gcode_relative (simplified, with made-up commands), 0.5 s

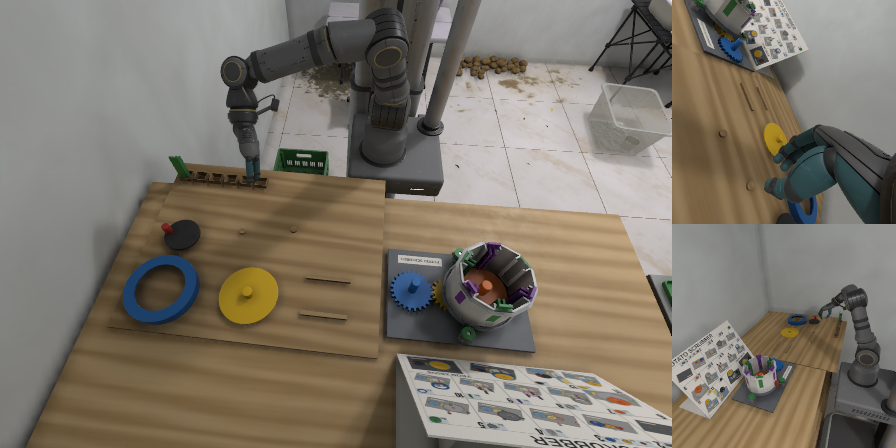R 323 -329 1003, 16 -15 -98, 94 32 11, 19, tips 13 23 105, 20 56 106, 5 56 106. Base. Camera 830 -87 1621, -53 -4 -85, -8 100 0

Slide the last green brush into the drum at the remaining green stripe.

G91 G1 X-40.9 Y-112.9 Z-14.2 A-1.9 B-0.8 C-9.3 S19.5
